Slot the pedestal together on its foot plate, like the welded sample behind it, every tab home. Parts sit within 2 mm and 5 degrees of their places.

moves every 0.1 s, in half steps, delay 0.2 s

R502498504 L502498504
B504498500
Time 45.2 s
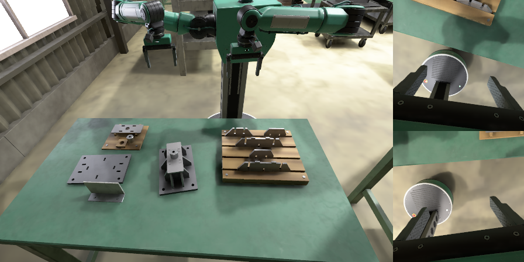C543 R455600473500600500400500497110e402558548 L542604447500600500400500498110e634561458

B514492500
L501500497 B527484500
B538477500
B545473500
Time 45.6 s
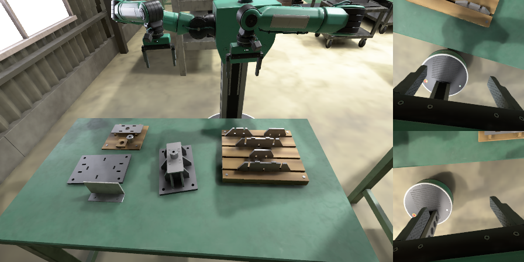C543 R453600470500600499400500497110e401559546 L541603444499600500400499498110e633561455

B548472500
B546474500
B539478500
B528484500
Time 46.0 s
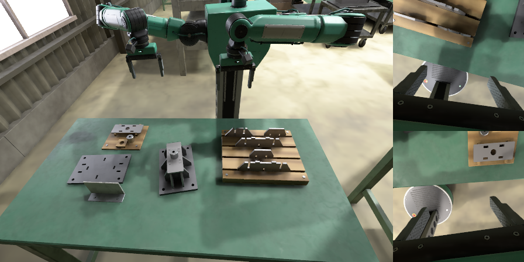C543 R441601448500600500400500497110e390558527 L528605422500600501400500498110e622561436

B515491500
hold
hold
hold
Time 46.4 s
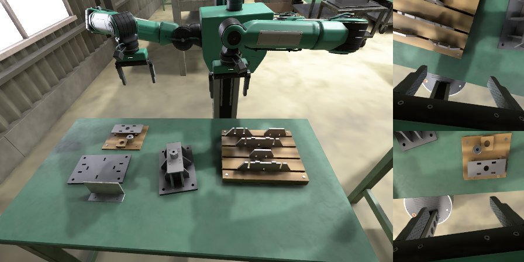C543 R435601437500600500400500497110e383559514 L523604411500600501400500498110e615560423

hold
hold
hold
hold
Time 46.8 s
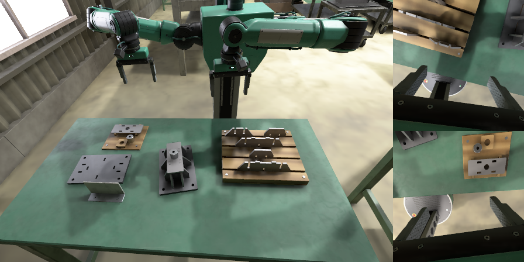C543 R436600438500600500400500497110e383559514 L523604412500600500400500498110e615561423

hold
hold
hold
hold
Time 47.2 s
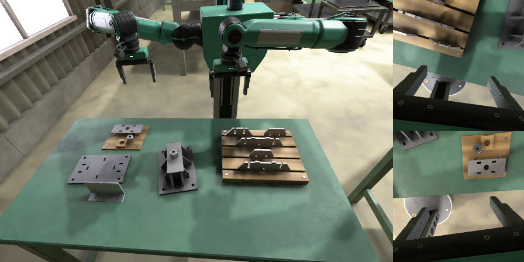C543 R436600438500600500400500497110e383559514 L523604412500600500400500498110e615561423

R499500503500502500500
R497500504499504498500
R496502504499508498500
R495506503499512498500e497512504
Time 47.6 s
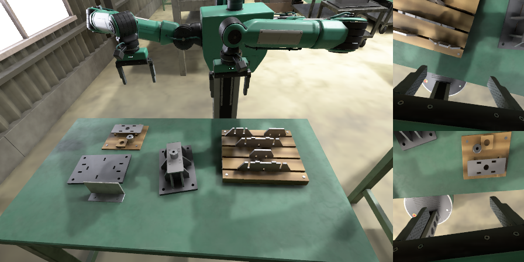C543 R435601438500600500400500498110e383559514 L523604412500600501400500498110e615561423

R492510502500514496500e496514506
R492512502500516496500
R491514500500518496500
R493518499501520493500e494544496
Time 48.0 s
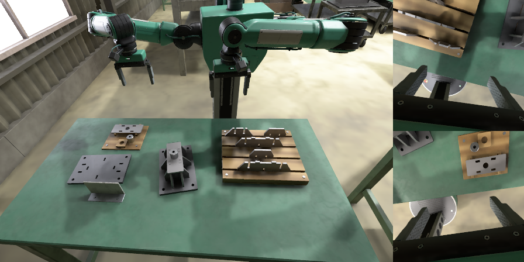C543 R433603438503600499400503508110e382563515 L523604412500600501400500498110e615561423

R496518497501522493500e495544494
R500520496502522495500e493550490
R505522493502520495500e495554480
R510524488502520495500e497550472
